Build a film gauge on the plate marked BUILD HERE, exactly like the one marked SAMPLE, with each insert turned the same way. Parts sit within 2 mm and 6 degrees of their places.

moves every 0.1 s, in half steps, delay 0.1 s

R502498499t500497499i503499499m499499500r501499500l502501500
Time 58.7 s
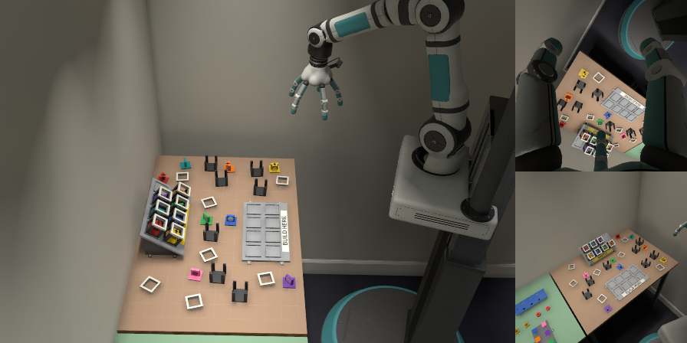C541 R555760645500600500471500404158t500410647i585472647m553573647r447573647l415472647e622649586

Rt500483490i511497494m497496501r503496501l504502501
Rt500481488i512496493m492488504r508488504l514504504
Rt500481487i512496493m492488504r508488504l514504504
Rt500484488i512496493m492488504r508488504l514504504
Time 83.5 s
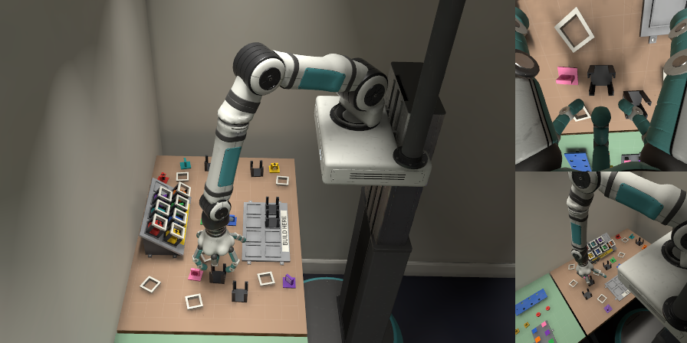C541 R478823516500600500551500414101t500381627i611464629m522530646r512483593l465488646e505664533

R502530504
R501524502
R503514501
hold
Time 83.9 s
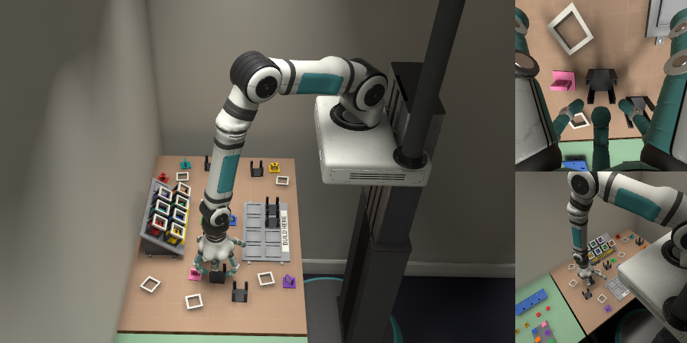C541 R478829516500600500551500414101t500381627i611464629m522530646r512483593l465488646e504669532

hold
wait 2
Rm496495501l506502501
hold
Rm496495501l506502501
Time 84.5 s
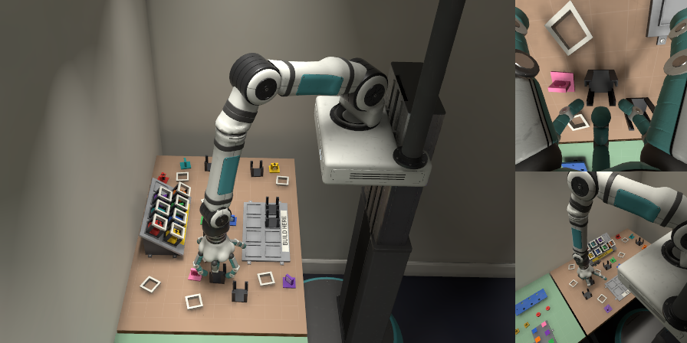C541 R478830516500600500551500414101t500381627i611464629m521529647r512483593l466489647e503670531

Rm496495499l506502499
Rm496494499l507503499
Rm494492497l510504497
Rm493492497l510505497
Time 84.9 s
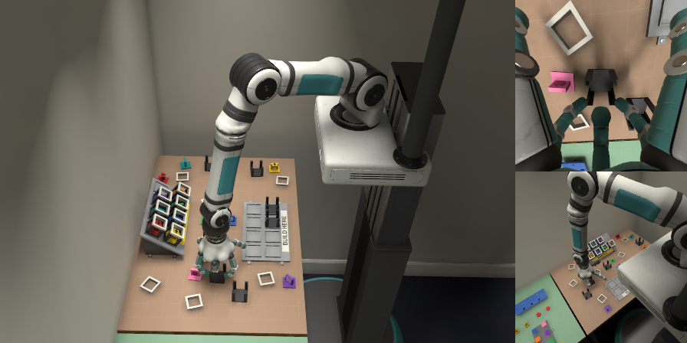C541 R478830516500600500551500414097t500381627i611464629m518525648r512483593l471490648e503670531

Rm492491496l511506496
Rm490492495l511508495
Rm489492495
hold
hold
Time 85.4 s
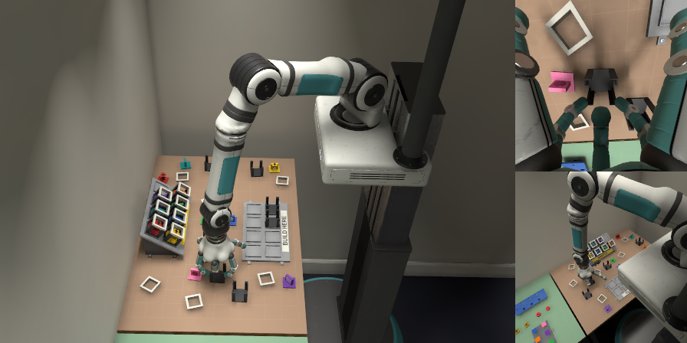C541 R478830516500600500551500414097t500381627i611464629m519523648r512483593l472490648e503670531

R502486504
R505472506
R524456522500498500500
R547448544
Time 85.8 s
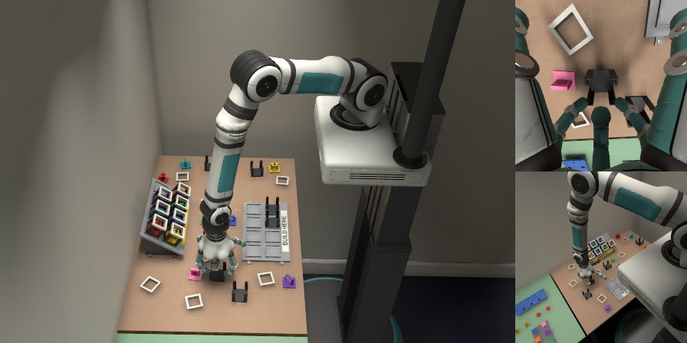C541 R478828517500600500551500414097t500381627i611464629m518524648r512483593l472490648e504667532

R571462566500494500500
R586486581500490500500
R589500582500492500500
R579506574500494500500
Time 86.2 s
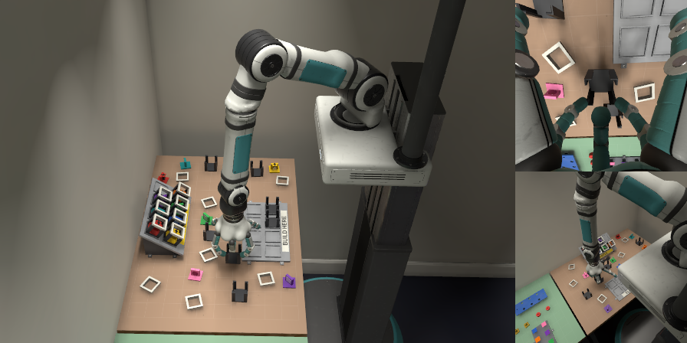C541 R492820530500600500555500417097t500381627i611464629m518524648r512483593l472490648e506657538

R556514553
R535522532502498499500
R518516516
hold
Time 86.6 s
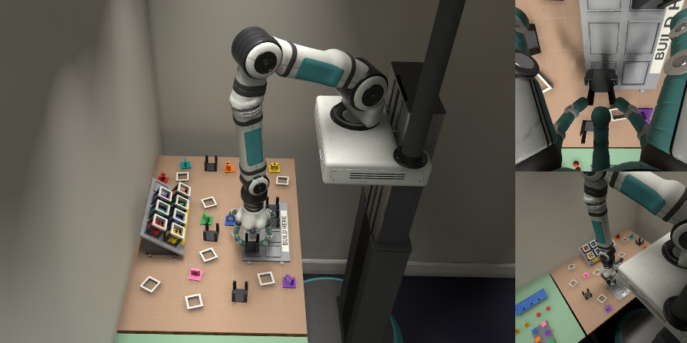C541 R505824542500600500558500419097t500381627i611464629m518524648r512483593l472490648e503659541

hold
R503504501
R502510499
R500514500
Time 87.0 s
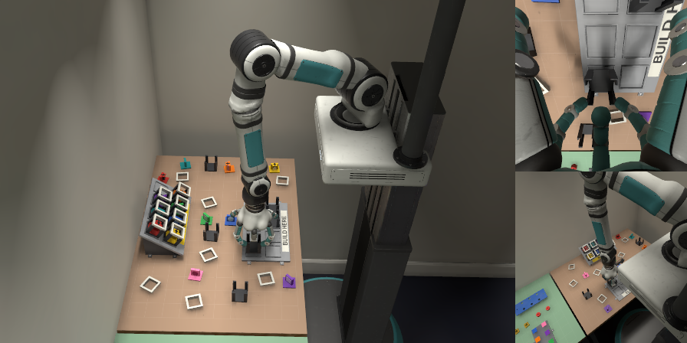C541 R505825542500600501558500419097t500381627i611464629m518524648r512483593l472490648e503660541

R501512502
R504510503
R504506503
R501502502
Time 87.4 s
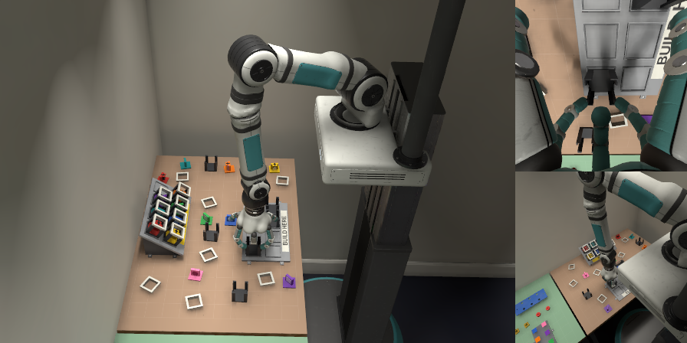C541 R505828542500600501558500419097t500381627i611464629m518524648r512483593l472490648e502663540

hold
hold
Rm503504500l493498500
Rm504506500l494498499
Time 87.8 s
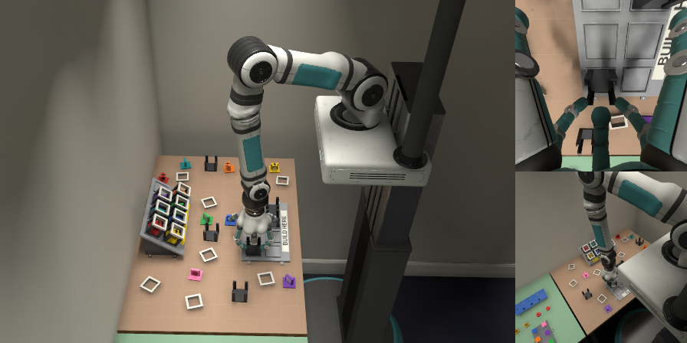C541 R505828542500600501558500419097t500381627i611464629m518524648r512483593l472490648e501664540

hold
Rm504505500l494498500
Rm501502500l497499500
Rm500500499
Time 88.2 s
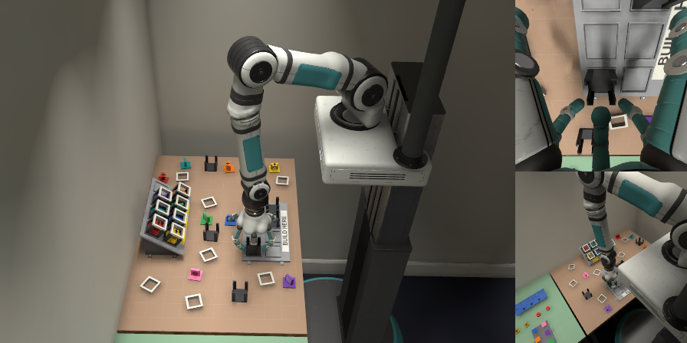C541 R505828542500600501558500419102t500381627i611464629m522530648r512483593l465488647e501664540

Rl500500499
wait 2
R504486503
R500472496
R491470458
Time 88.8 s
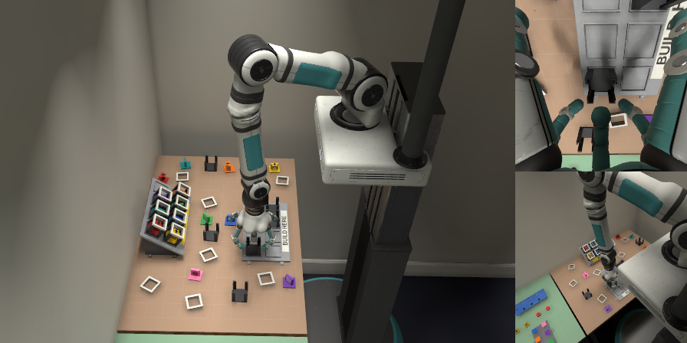C541 R505826542500600501558500419101t500381627i611464629m522529647r512483593l465488646e502663541

R483476415500502500500
R476484388
R472490378500504500500
R472494383500504500500
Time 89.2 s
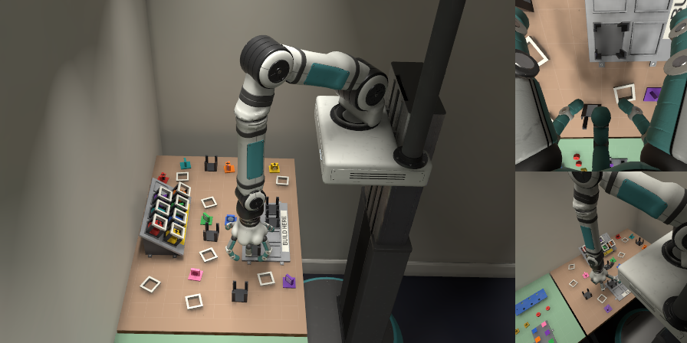C541 R501822522500600500557500418101t500381627i611464629m522529647r512483593l465488646e510658531

R476496396
R483502422498502501500
R490508450
R496508478
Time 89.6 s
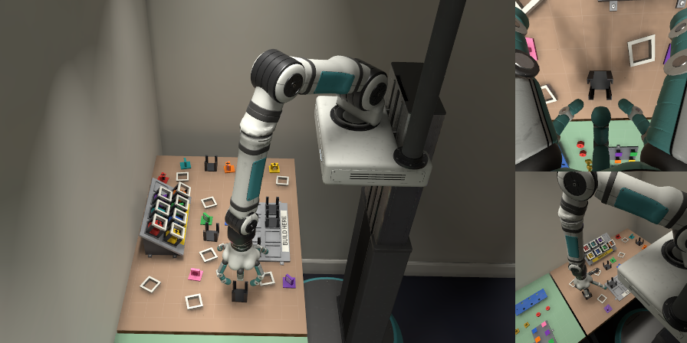C541 R496822501500600501556501417101t500381627i611464629m522529647r512483593l465488646e516661520

hold
hold
hold
R503498501
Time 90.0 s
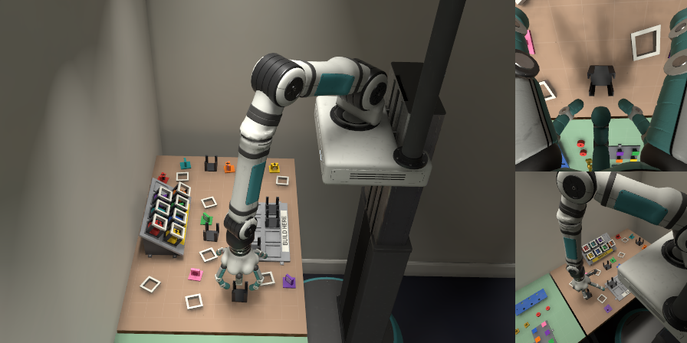C541 R495823500500600500555500417101t500381627i611464629m522529647r512483593l465488646e516663519

hold
R503506501
R502522504
R501530502
R501528502
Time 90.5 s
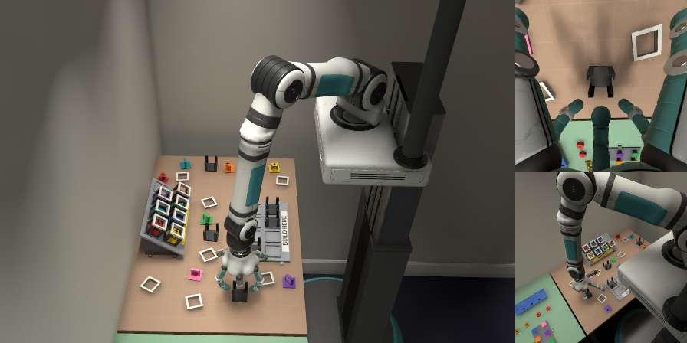C541 R496826500500600500555500417101t500381627i611464629m522529647r512483593l465488646e516665518

R504520503
hold
hold
hold
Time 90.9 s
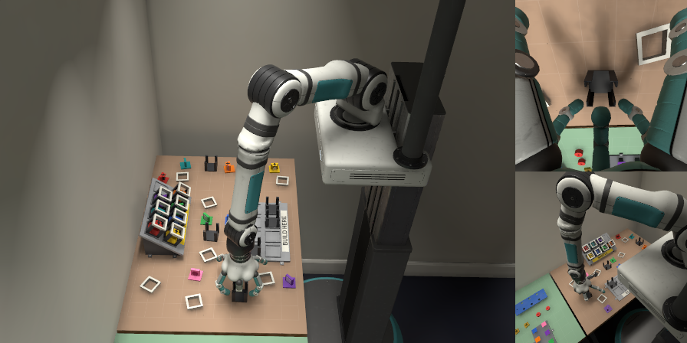C541 R496831500500600500555500417101t500381627i611464629m522529647r512483593l465488646e514669517

hold
Rm495495500l506502501
hold
Rm495494500
Rm497495500l507503500
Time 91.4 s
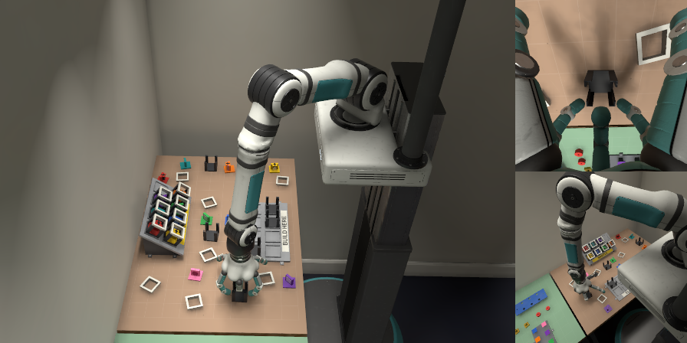C541 R496830500500600500555500417099t500381627i611464629m519526647r512483593l468489647e515669517

Rm496494499l508503498
Rm495493498l509504498
Rm494492498l510505497
Rm492492496l510506496
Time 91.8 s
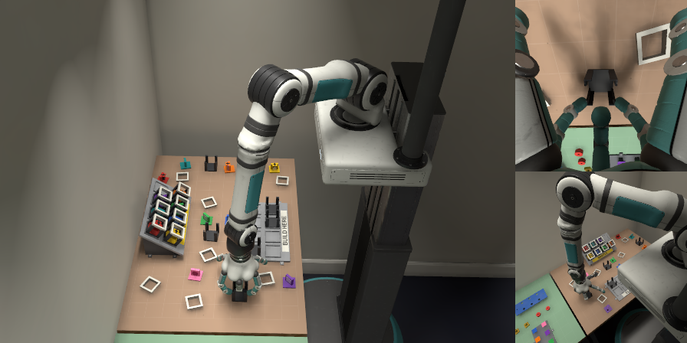C541 R496830500500600500555500417097t500381627i611464629m518523648r512483593l471490648e515669517

Rm490492496l511507495
Rm489492495l511508495
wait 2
R501488502
R503474505500504500500
R514456525500518500500
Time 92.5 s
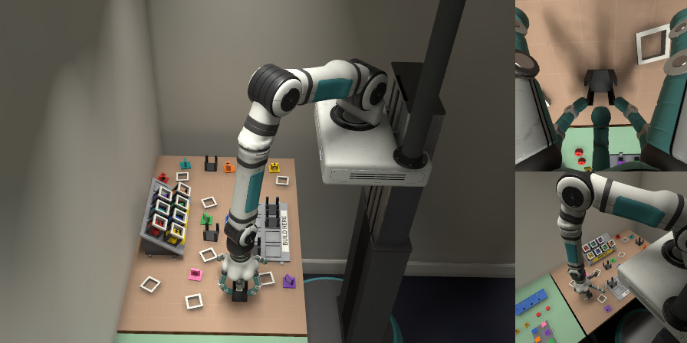C541 R496829500500600500555500417096t500381627i611464629m518523648r512483593l472491648e515668517

R526448547500534500500
R535456565500552500500
R538470573500568500500
R537478571500574500500
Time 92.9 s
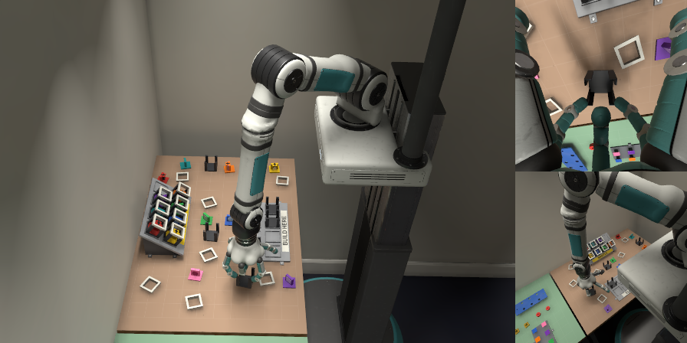C541 R500820509500600500533500406096t500381627i611464629m518523648r512483593l471491648e516658523

R536480567500574500500
R538480566500574500500
R538480566500574500500
R537484571500576500500
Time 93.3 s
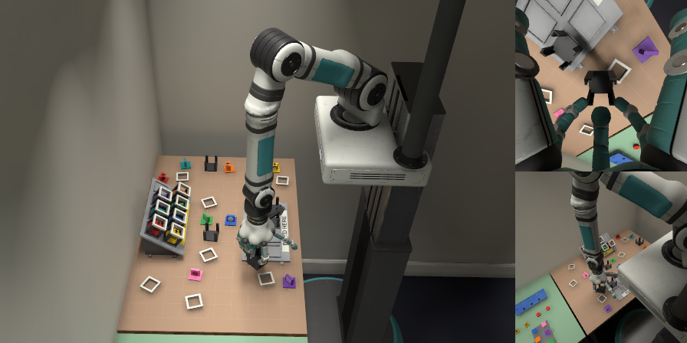C541 R508816524500600500476500403096t500381627i611464629m518523648r512483593l471491648e515651529

R538494573499574498500
R536518567499562498500
R532542560502550499500
R524548542502532499500
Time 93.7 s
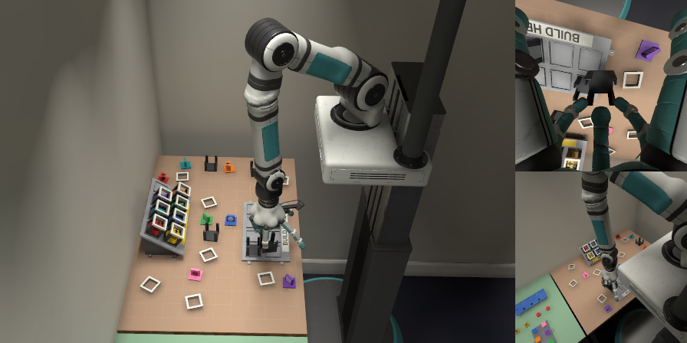C541 R516816539500600500430500429096t500381627i611464629m518523648r512483593l471491648e511651537

R515540524500516500500
R507522510
R504506503
R503498501501500502500
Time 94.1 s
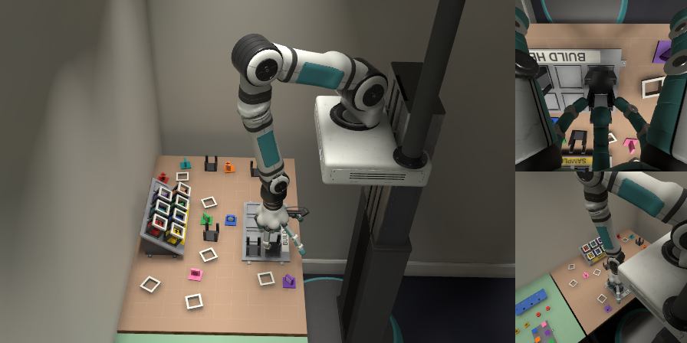C541 R519824545501600500419500441096t500381627i611464629m518523648r512483593l471491648e504661538

hold
R501498502
hold
hold
hold
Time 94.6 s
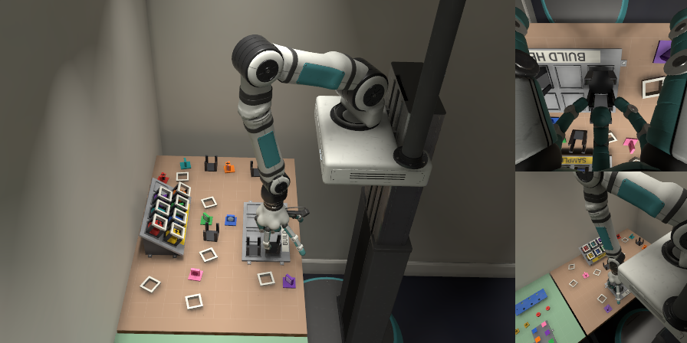C541 R519824545500600500419500441096t500381627i611464629m518523648r512483593l471491648e504661537

R502500504
hold
R501498502
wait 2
R501500502499502498500
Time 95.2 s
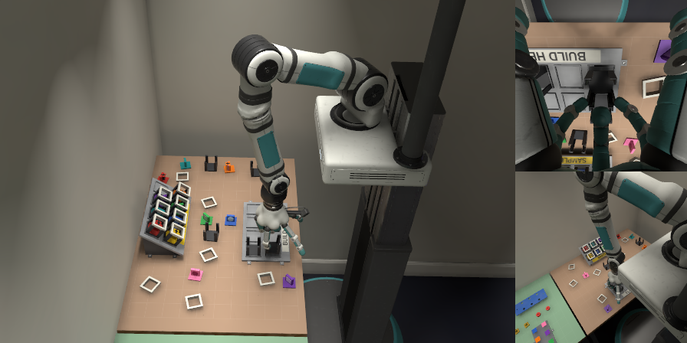C541 R519824545500600500419500441096t500381627i611464629m518523648r512483593l471491648e504661537

R501502502498502496500
R504504503499500494500
R504506503
R503508501499500498500
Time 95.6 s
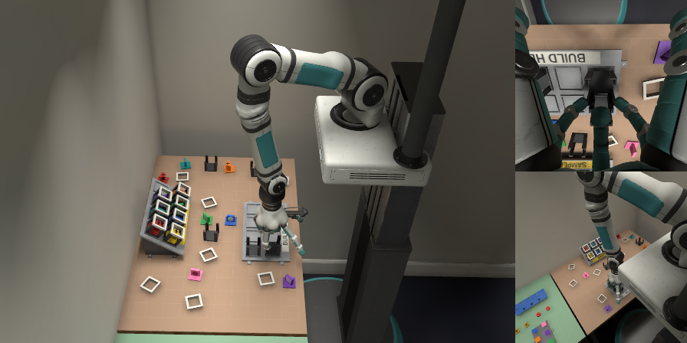C541 R519825545503600500419503442096t500381627i611464629m518523648r512483593l471491648e503662538

R503512501499502498500
R501512502
R501506502
R501502502
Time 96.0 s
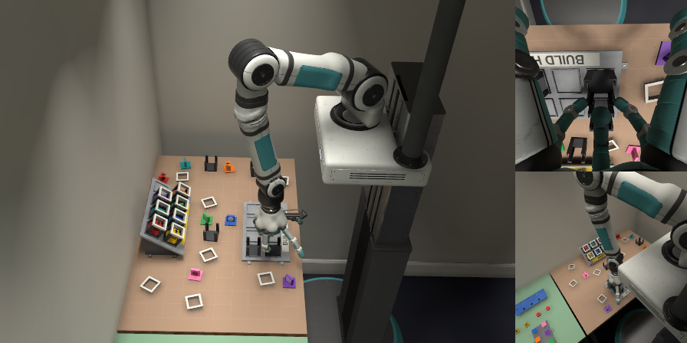C541 R519828545504600500418503442096t500381627i611464629m518523648r512483593l471491648e502664538

hold
hold
Rm504506500l495498500
Rm504505499l493498500
hold
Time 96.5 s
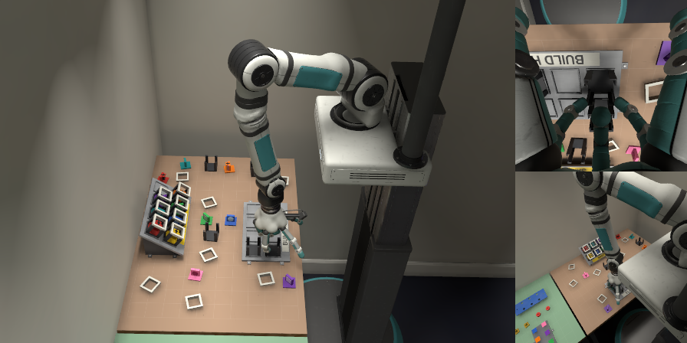C541 R519828545504600500418503442097t500381627i611464629m518524648r512483593l471490648e502665538

Rm504505500l494498500
Rm501503500l499499500
Rm500501500l500500499
hold
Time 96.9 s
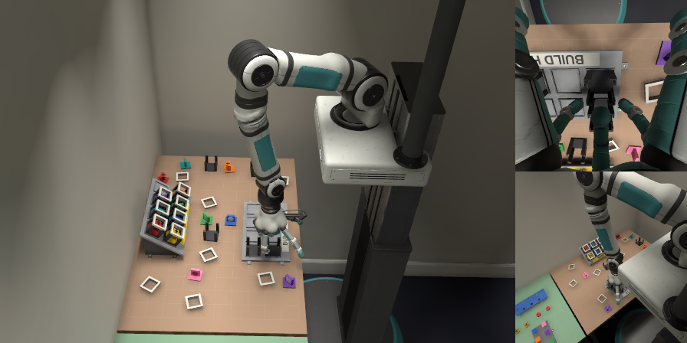C541 R519828545504600500418503442102t500381627i611464629m522530647r512483593l464488648e502665538

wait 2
R503486501501500502500
R497472504
R463470515503500501500
R423478529501502502500m500500499
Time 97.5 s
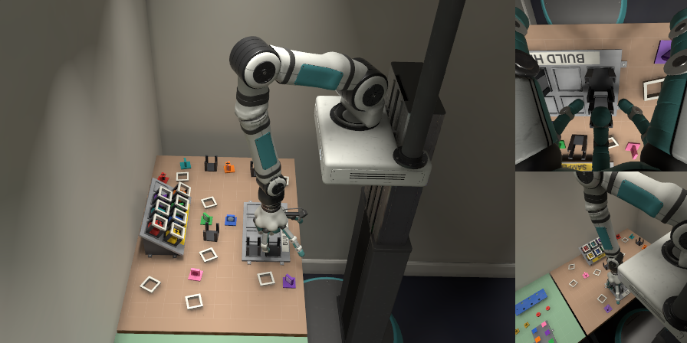C541 R519825545503600500418503442101t500381627i611464629m522530647r512483593l465489647e503662539

R399486538499506503500
R389492541499508503500
R386496540501506502500
R388496539501506502500
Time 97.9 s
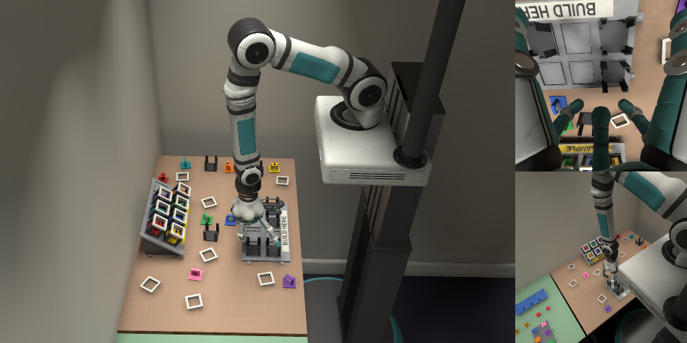C541 R498822552502600500416502446101t500381627i611464629m522529646r512483593l465489647e500658553

R396496537499506503500
R406498535499506503500
R431504528
R457510518
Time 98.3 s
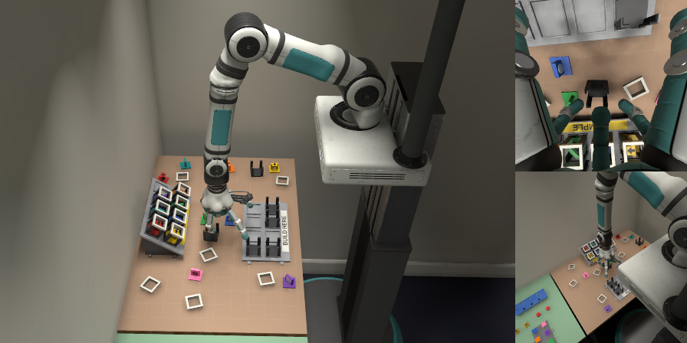C541 R477822559501600500414501449101t500381627i611464629m522529646r512483593l465489647e497660563

R480508509
hold
hold
hold
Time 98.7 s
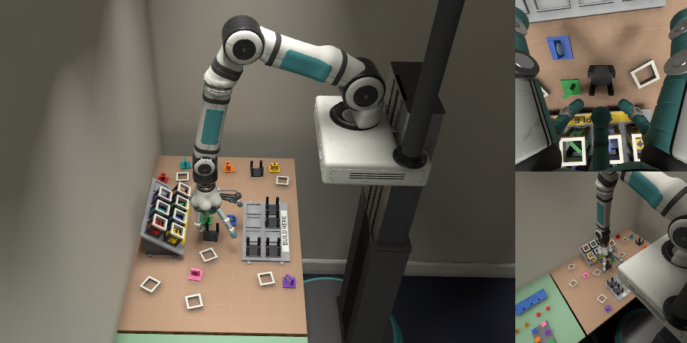C541 R468823562501600500414501450101t500381627i611464629m522529646r512483593l465489647e495663565

R503514501499502503500
R503530501
R503532501
R501524502
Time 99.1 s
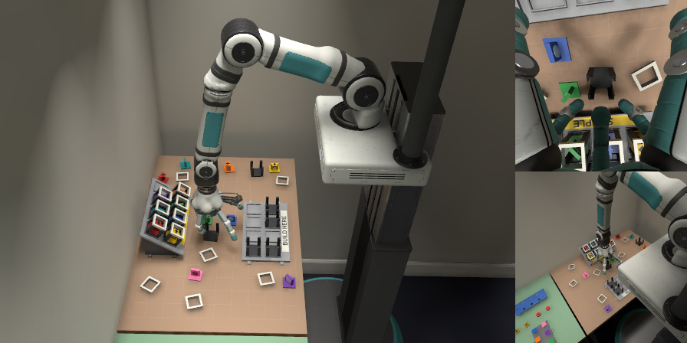C541 R468827562500600500413500450101t500381627i611464629m522529646r512483593l465489647e494666565

R503512501
hold
hold
hold
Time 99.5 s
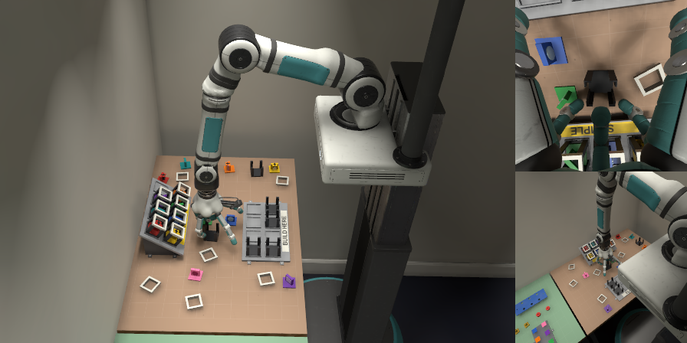C541 R468830562500600500413500450101t500381627i611464629m522529646r512483593l465489647e493669565

Rm496495501l507502500
hold
Rm496495501l507502500
Rm496495499l506502499
Rm495493499l507503499
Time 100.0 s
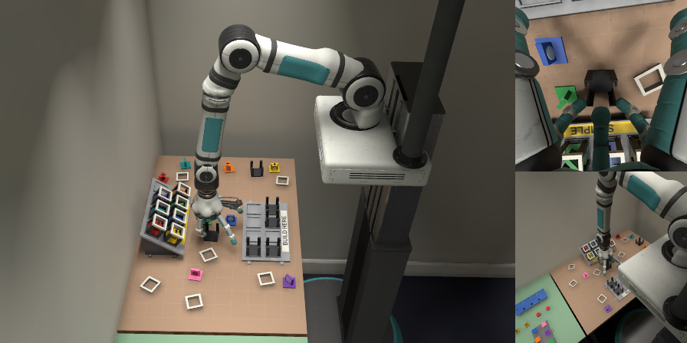C541 R468830562500600500413500450098t500381627i611464629m519526648r512483593l470490647e493669565

Rm494492498l509504499
Rm493492498l509504498
Rm491491495l510506496
Rm490491495l511507495
Rm489492495l511508495
hold
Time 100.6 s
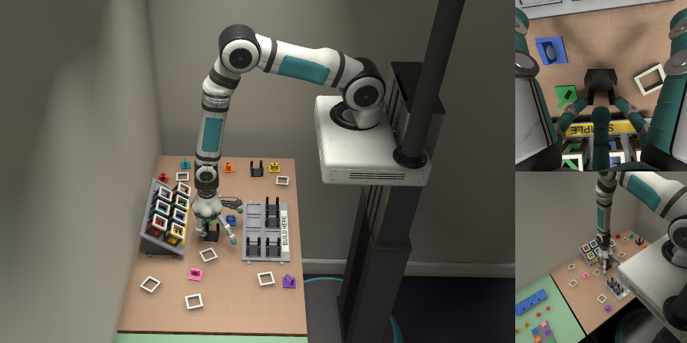C541 R468830562500600500413500450097t500381627i611464629m518523648r512483593l472490648e493669565

hold
R501488502
R506474504
R531456514500498500500
R559444528500496500500
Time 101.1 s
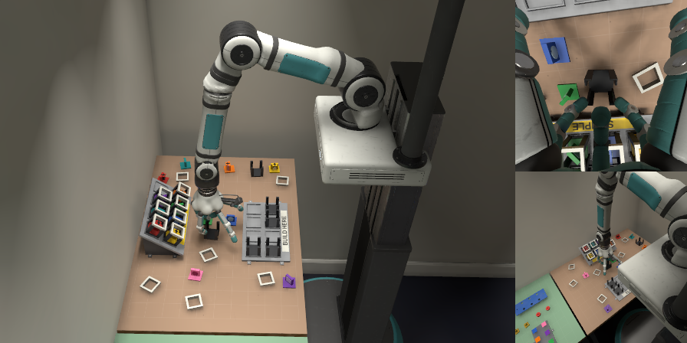C541 R469827562500600500413500450097t500381627i611464629m518524648r512483593l472490648e494666565

R589456540500492500500
R610480546500490500500
R611500548500490500500
R599512542499492498500
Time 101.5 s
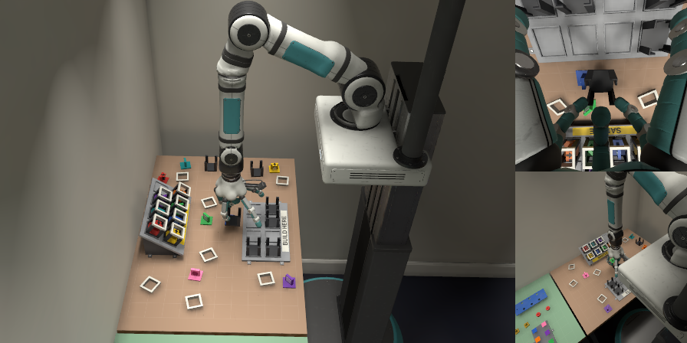C541 R489819571499600500417499445097t500381627i611464629m518524648r512483593l472490648e498655571

R572522531499494498500
R543526517
R521516508
R508504503502500499500
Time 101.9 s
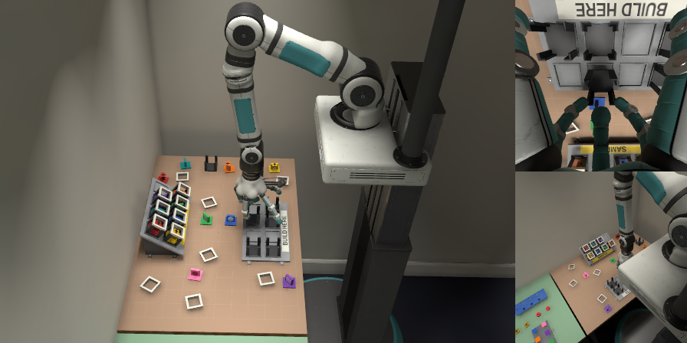C541 R503824577500600499419500442097t500381627i611464629m518524648r512483593l472490648e496659577

hold
hold
R501504502
R501510502500502500500
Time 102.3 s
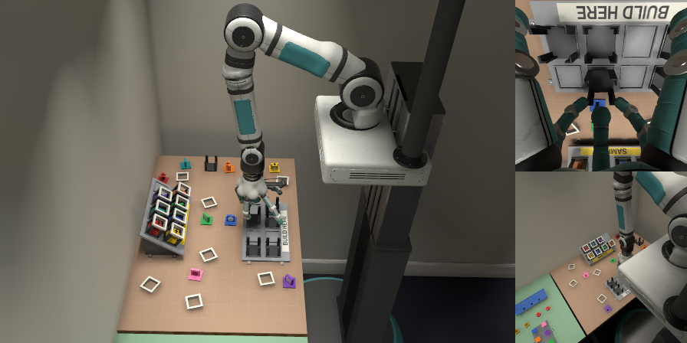C541 R503824577500600500419500442097t500381627i611464629m518524648r512483593l472490648e496660577

R501514502
R500512500
R503510501
R503506501
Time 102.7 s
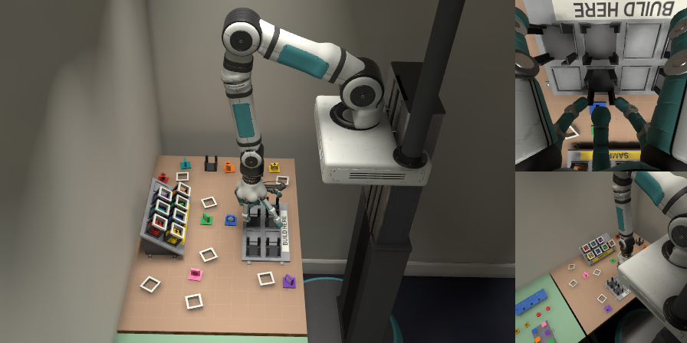C541 R503828577500600500418501442097t500381627i611464629m518524648r512483593l472490648e495663577

R503504501
hold
hold
Rm503504500l495498500
Rm504506500l493498500
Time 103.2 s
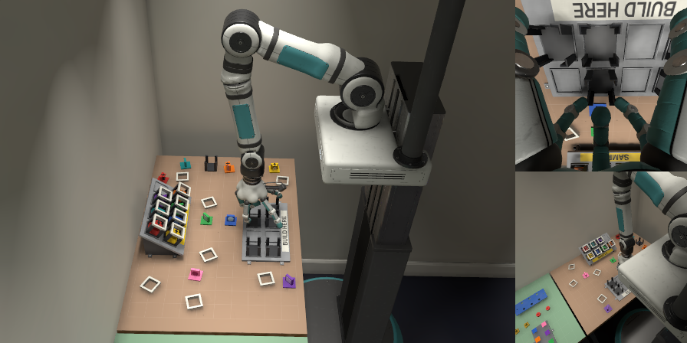C541 R503828577500600500418500442097t500381627i611464629m518524648r512483593l472490648e494664577

hold
R501498502m504505500l494498500
Rm501502499l498500499
Rm500500499l500500499
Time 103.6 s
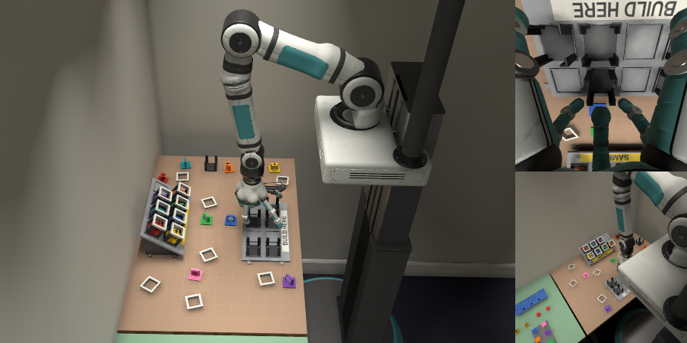C541 R503828577500600500418500442102t500381627i611464629m522530648r512483593l465488648e494664577

hold
Rl500500499
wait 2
R503486501
R502472508
R504472542498498501500
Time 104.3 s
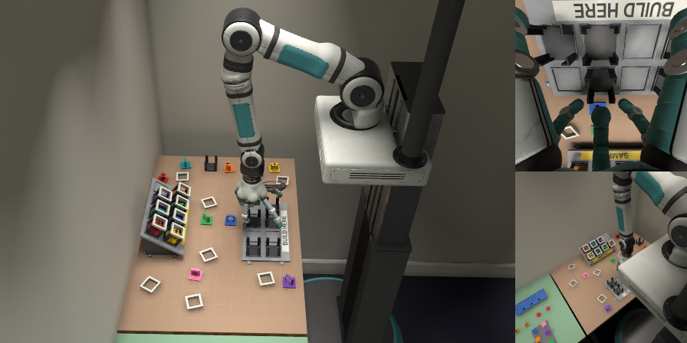C541 R503826577500600500418500442101t500381627i611464629m522530647r512483593l465488647e495663577

R506478583498496501500
R508486611500496500500
R507492623500494500500
R507496625502494499500
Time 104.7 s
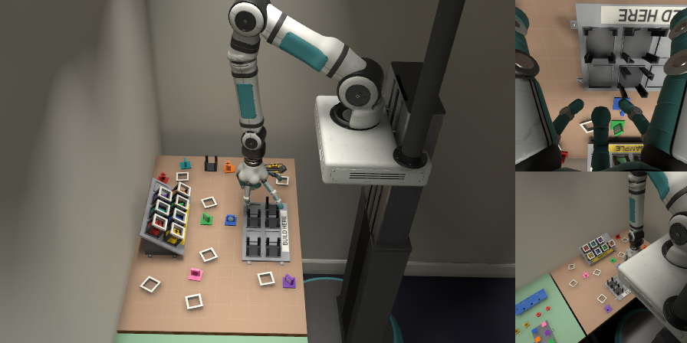C541 R504822592500600499420500441101t500381627i611464629m522530647r512483593l465488647e500658594

R507498623503494501500
R506498621501492502500
R507496620500492500500
R507496614500494500500
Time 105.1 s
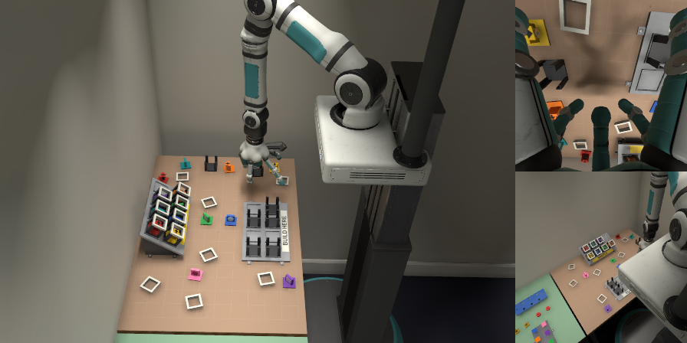C541 R505822623500600500424500436101t500381627i611464629m522530647r512483593l465488647e510658617

R503498600500496500500
R502504576
R503510549
R502508523
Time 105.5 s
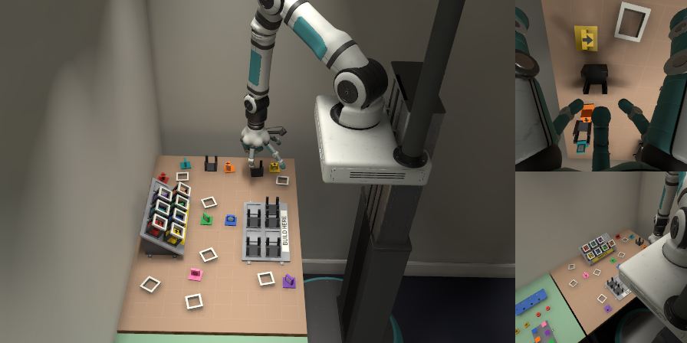C541 R506823643500600499425500434101t500381627i611464629m522530647r512483593l465488647e519659629

hold
hold
hold
hold
